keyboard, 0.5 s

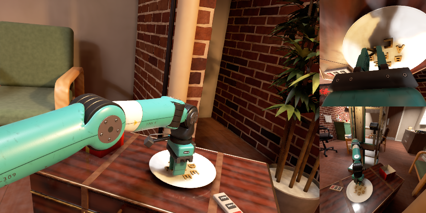R 95 422 649, 0 100 0, -31 0 95, 22. Camera 925, 3 32 95, 100 -9 0

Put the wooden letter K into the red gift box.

> a45 r77 w27 i2 e13 j1 x2
